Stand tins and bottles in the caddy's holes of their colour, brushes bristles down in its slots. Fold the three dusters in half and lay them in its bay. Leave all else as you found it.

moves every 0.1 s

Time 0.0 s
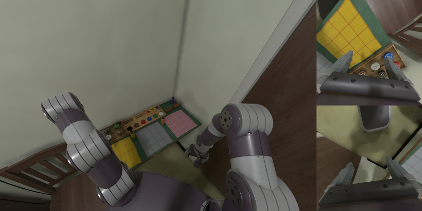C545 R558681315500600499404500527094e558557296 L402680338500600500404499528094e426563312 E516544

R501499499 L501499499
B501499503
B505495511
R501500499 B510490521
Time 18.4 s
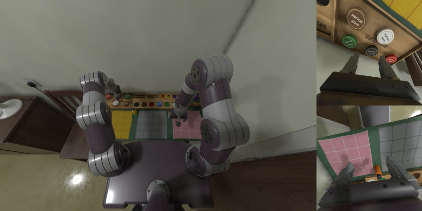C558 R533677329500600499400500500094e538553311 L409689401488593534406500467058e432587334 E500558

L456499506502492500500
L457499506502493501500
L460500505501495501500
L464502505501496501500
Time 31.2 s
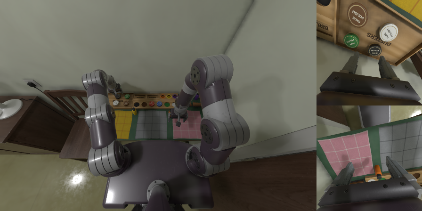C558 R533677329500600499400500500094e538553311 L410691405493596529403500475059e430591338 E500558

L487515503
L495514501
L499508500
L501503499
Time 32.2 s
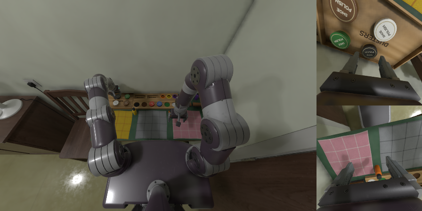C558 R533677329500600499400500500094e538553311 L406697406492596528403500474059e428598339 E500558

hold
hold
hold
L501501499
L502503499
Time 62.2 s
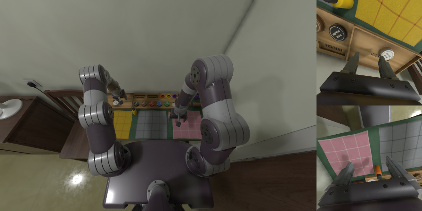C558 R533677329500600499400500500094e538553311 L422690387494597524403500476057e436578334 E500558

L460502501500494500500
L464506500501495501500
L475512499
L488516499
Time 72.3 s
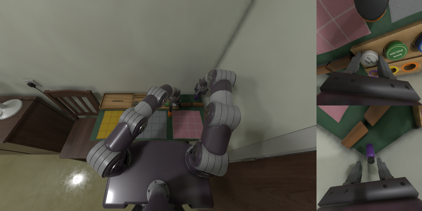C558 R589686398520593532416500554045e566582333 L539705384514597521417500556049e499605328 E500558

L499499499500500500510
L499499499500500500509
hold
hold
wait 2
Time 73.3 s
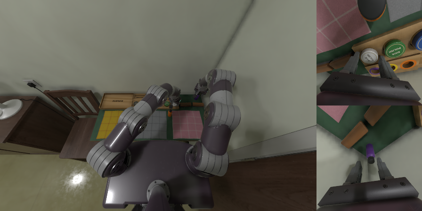C558 R589686398520593532416500554045e566582333 L539701384514597521417500556058e499601328 E500558

L496469494501500500500
L495467489502500499496
L491471482502500498500
L487478475502499498497
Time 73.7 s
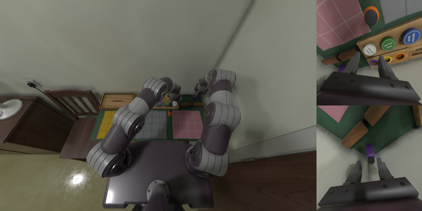C558 R589686398520593532416500554045e566582333 L536688380515596524417500556054e497585325 E500558

L485487470503499498500
L484494469504499498497
L485497470503499498500
L486498471503499498500e497485488
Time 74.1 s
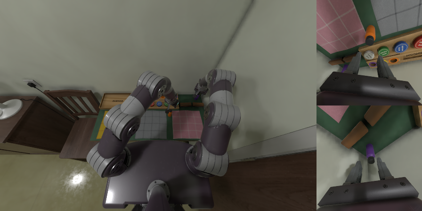C558 R589686398520593532416500554045e566582333 L530684367518594529416500554048e495574319 E500558

L487499472
L488499472501500499500
L489500478501499499500
L492501485
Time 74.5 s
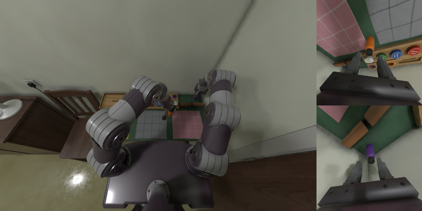C558 R590686398520593532416500554045e566582333 L526684357520592532415500553048e490572310 E500558

L495502492500500500500
R499499500 L498501497
hold
hold
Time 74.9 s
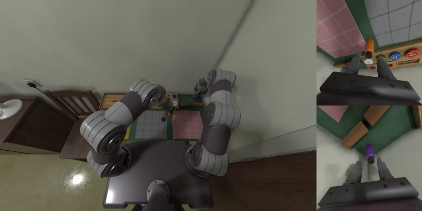C558 R589686398520593532416500554045e566582333 L525684355520592532415500553048e489573308 E500558

L499502499
L500505500
L501510502
L501515503
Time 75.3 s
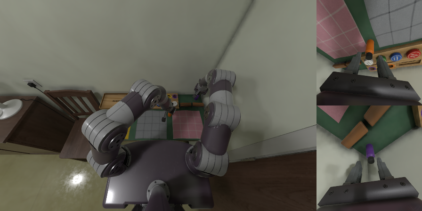C558 R589686398520593532416500554045e566582333 L525686356520592532415500553048e490575309 E500558

L502517504
L502516504
L502515504
L502515505
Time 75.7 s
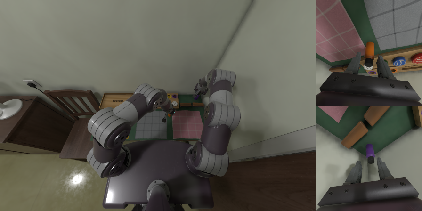C558 R589686398520593532416500554045e566582333 L527695358520593532415500553048e492583311 E500558

L502511503
L501506501
L500503500
hold
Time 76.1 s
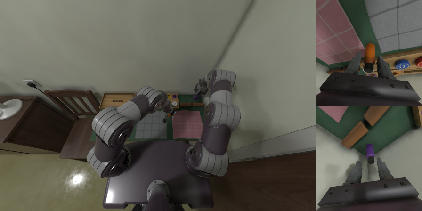C558 R589686398520593532416500554045e566582333 L527699359520593532415500553048e492587312 E500558

hold
L499498499500499500497
hold
L499499499500500500497
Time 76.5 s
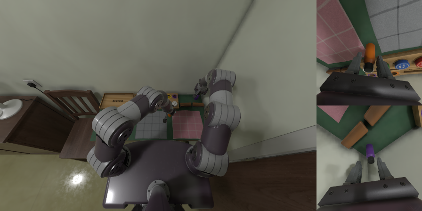C558 R589686398520593532416500554045e566582333 L527699360520593532415500553045e492587312 E500558

hold
L499499499500500500497
hold
L499499499500500500497
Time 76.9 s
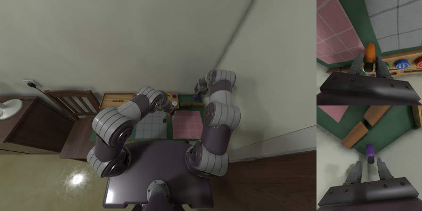C558 R589686398520593532416500554045e566582333 L527699360520593532415500553039e493587312 E500558

hold
L499499499500500500497
hold
L499500499501500500497
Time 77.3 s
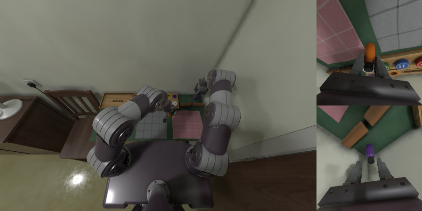C558 R589686398520593532416500554045e566582333 L527699360520593532415500553033e493586313 E500558

hold
L499500498500500500497
hold
hold
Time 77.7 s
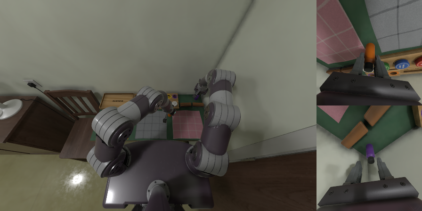C558 R589686398520593532416500554045e566582333 L528699360520593532415500553031e492587312 E500558

hold
L499497499
L499492499
L499483499
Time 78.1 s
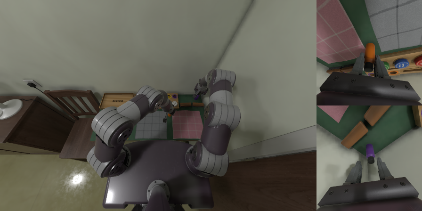C558 R589686398520593532416500554045e566582333 L527697360519593532415499553031e492585312 E500558

L498475501
L496472510500497500500
L493473521500495500500
L489484530500494500500
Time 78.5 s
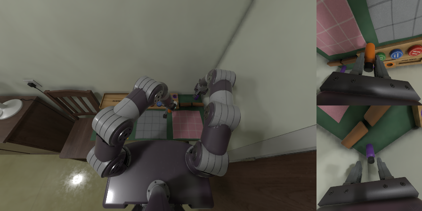C558 R589686398520593532416500554045e566582333 L526686365518593533413500549031e492575316 E500558

L487495537500493500500
R499499499 L486499540501492500500
L486498541501491499500
L486497541501491499500
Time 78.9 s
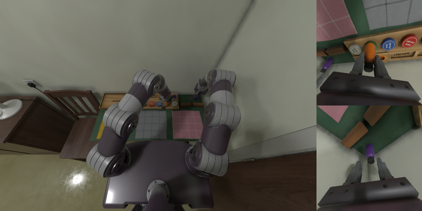C558 R589686398520593532416500554045e566582333 L520686381514593534408500539031e490577325 E500558

L486497541501492500500
L487498541501493500500
L488499539501495499500
L490503532502497500500
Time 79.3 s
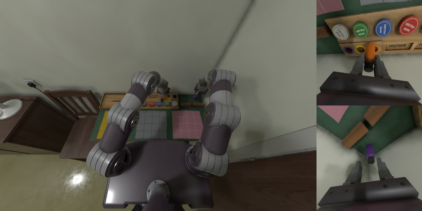C558 R589686398520593532416500554045e566582333 L514686399511593535404501529031e486586332 E500558

L492507523502498500500
L495507512
L498505505
hold
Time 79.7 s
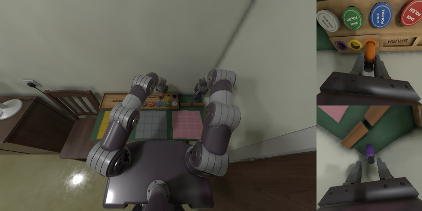C558 R589686398520593532416500554045e566582333 L512689406511592537404500527031e484592335 E500558

L499500499
hold
hold
L500499499
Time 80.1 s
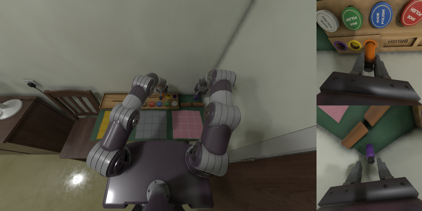C558 R589686398520593532416500554045e566582333 L512690406511592537404500527031e484593335 E500558

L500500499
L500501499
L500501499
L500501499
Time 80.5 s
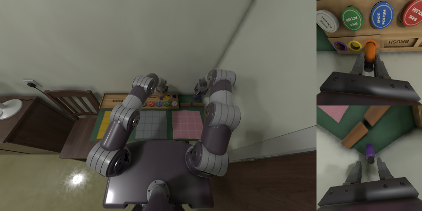C558 R589686398520593532416500554045e566582333 L513691406511592537404500527031e485593335 E500558

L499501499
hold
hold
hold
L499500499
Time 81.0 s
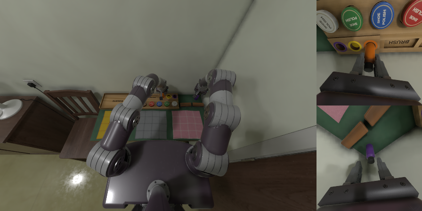C558 R589686398520593532416500554045e566582333 L513691406511592537404500527031e485594335 E500558

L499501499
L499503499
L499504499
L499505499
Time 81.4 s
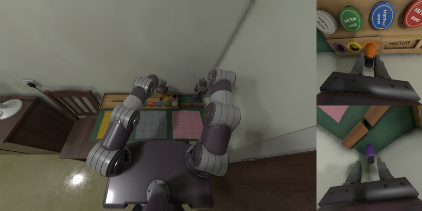C558 R589686398520593532416500554045e566582333 L513693406510592537404500527031e485595335 E500558

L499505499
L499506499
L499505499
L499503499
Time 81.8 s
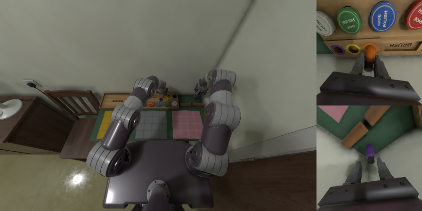C558 R589686398520593532416500554045e566582333 L513696406511592537404500527031e485598336 E500558

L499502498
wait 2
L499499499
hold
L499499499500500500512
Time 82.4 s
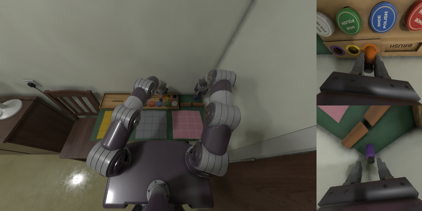C558 R589686398520593532416500554045e566582333 L513697406511592537404500527031e485598336 E500558

hold
hold
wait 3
R499501500 L499497498
R499505501 L498494497
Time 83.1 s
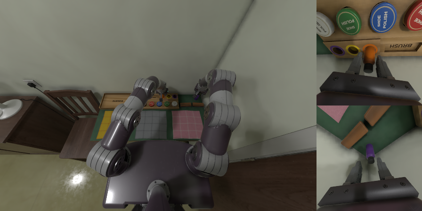C558 R589686398520593532416500554045e566583333 L513697406510592537404500527043e485598336 E500558

R498510502 L498488494
R498513504 L497481492
R500515504 L495473489
R501515504500500499500 L492470485
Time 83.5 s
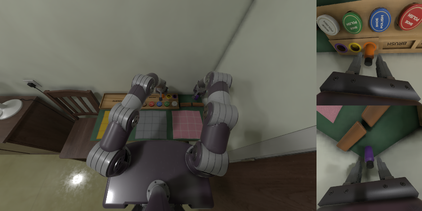C558 R589693400520593531416500554045e566588335 L512689403511592537404500527043e484589334 E500558

R502514504 L483476479
R502513504 L472486475499498500500
R501510503 L465493473499496500500
R501506501 L462499473500495500500
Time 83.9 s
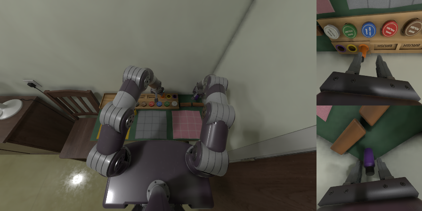C558 R590699402521593531416500554045e567595337 L503682395510592537403500526043e479575330 E500558

R500502500 L462501473500495500500
R499499499500500500497 L462501473499494501503
R499498499 L461502471499493501500
R499499499500500500497 L462502471499493500500
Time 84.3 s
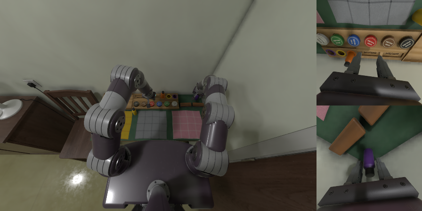C558 R591700402521593531416500554042e567596337 L485682382506592538401500516046e470571323 E500558

R499499499 L462502472499493500500
R499499499500500500497 L462502473500493501500
L462502473500493501500
R500498499501500500497 L462502472499494500500
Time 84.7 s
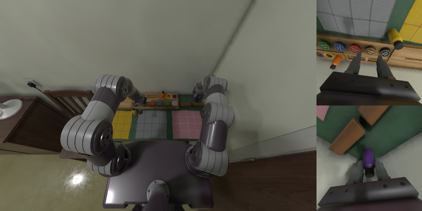C558 R591700403520593531416500554036e568597337 L470683372503592538400500507046e461571312 E500558

R500498499 L466501475499495500500
R499499499500500500497 L469501478500495501500
L475501482
R500499499500500500497 L481501486499498501500
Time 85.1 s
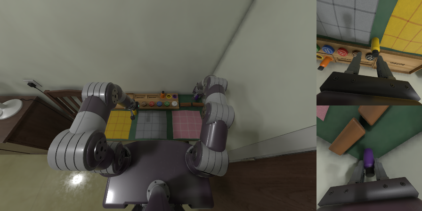C558 R591700403520593531416500554031e568596338 L455684361500592538400500500046e454571304 E500558

R500499499 L487500491
L493499495500499500500
hold
hold
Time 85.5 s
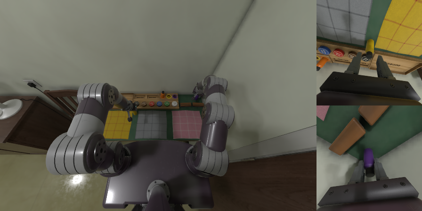C558 R591700403520593531416500554031e568596338 L451684359500593538400500498046e452571303 E500558

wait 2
L500500499
hold
L500500499
hold
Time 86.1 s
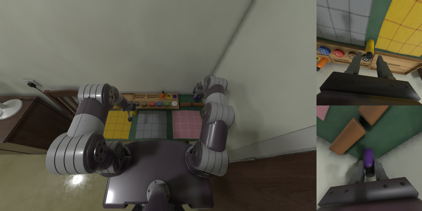C558 R591700403520593531416500554031e568596338 L451685359499593538400500498046e453571303 E500558

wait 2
R499497499
R499494499
R500486499
R498479499 L500499499
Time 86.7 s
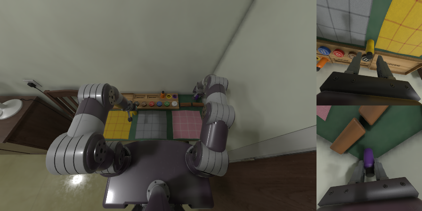C558 R591698402520593531416500554031e568594337 L451685359499593538400500498046e453571303 E500558

R490474500500496500500
R481475501500492500500
R472484502501490499500
R464493502501488500500
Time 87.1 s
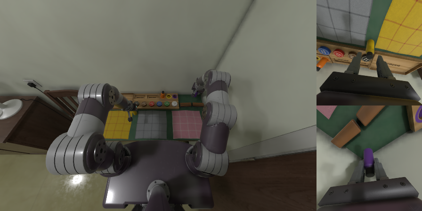C558 R583688403518592534411500545031e563586336 L451684359499593538400500498046e453571303 E500558

R461498502500486500500
R461499502500485500500
R461499501500484500500
R461498501501484500500
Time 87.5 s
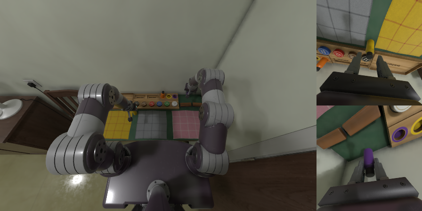C558 R566688404510592537403501524031e556583336 L452685359499593538400500498046e453571303 E500558

R461499501501486500500
R462499502501487500500
R463500501500489501500
R464500500500491501500
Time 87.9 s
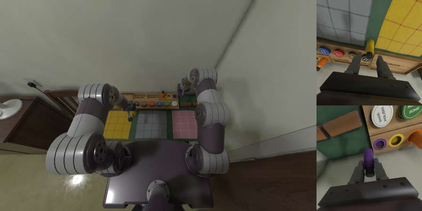C558 R549688405502592539400500505031e549583336 L452684359499593538400500498046e453571303 E500558

R471503500500495500500
R480506500
R490507499
R496506499
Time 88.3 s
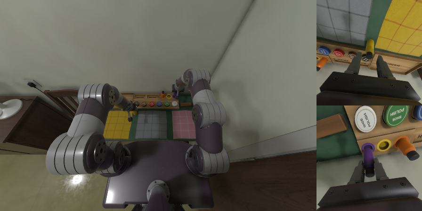C558 R540690406501592539400501500031e544585337 L452685359499593538400500498046e453571303 E500558

hold
hold
hold
hold
hold
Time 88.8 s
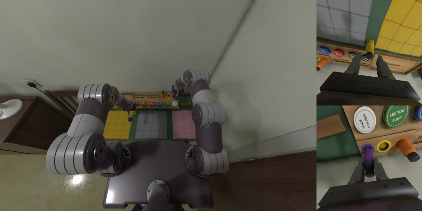C558 R540691406501592539400500500031e544586337 L452684359499593538400500498046e453571303 E500558

R502499499
hold
hold
hold
R500499498
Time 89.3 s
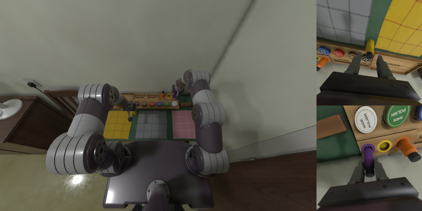C558 R540691405501592539400500500031e544586337 L452685359499593538400500498046e453571303 E500558

R500500498
R500501498
R500501498
R500501498
